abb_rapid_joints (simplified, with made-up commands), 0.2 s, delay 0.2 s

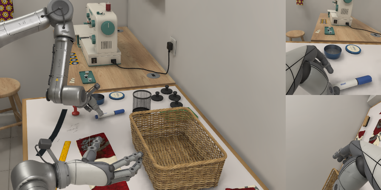R joints -12 52 33 125 -115 36 -80, 525 -404 264, 70 71 5, 71 -69 -16, 104, tips 9 -10 133, 25 112 135, 7 113 135, -11 113 131. L joints 105 37 -128 128 67 -91 -132, 588 214 35, 62 12 -78, 19 -98 0, 20, tips 16 -25 122, 17 -75 123, 7 -47 80, -11 -43 72. Torso joints 579. Camera 342 -1185 820, 27 85 -45, 96 -28 4
T_ROB_R: MoveAbsJ [-12.3,52.4,32.9,125.1,-115.0,36.3,-80.4], v10, fine, tool0;
T_ROB_R: g_MoveTo 103.7;
T_ROB_R: Set_thumb [8.8,-9.9,133.1];
T_ROB_R: Set_index [24.9,112.2,134.9];
T_ROB_R: Set_middle [6.5,112.7,135.4];
T_ROB_R: Set_ring [-11.4,113.1,131.4];
T_ROB_L: MoveAbsJ [105.2,37.5,-127.6,127.9,67.4,-90.9,-132.3], v10, fine, tool0;
T_ROB_L: g_MoveTo 20.1;
T_ROB_L: Set_thumb [15.5,-25.1,122.1];
T_ROB_L: Set_index [17.3,-75.5,123.1];
T_ROB_L: Set_middle [6.6,-47.2,79.9];
T_ROB_L: Set_ring [-10.7,-43.3,71.6];
Set_torso [578.6];

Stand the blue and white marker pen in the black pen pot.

T_ROB_L: MoveAbsJ [104.3,36.6,-127.6,126.9,67.5,-90.9,-131.8], v30, fine, tool0;
T_ROB_L: g_MoveTo 21.4;
T_ROB_L: Set_thumb [15.1,-23.9,122.1];
T_ROB_L: Set_index [17.1,-77.0,123.3];
T_ROB_L: Set_middle [6.6,-46.8,80.6];
T_ROB_L: Set_ring [-10.7,-43.3,72.3];
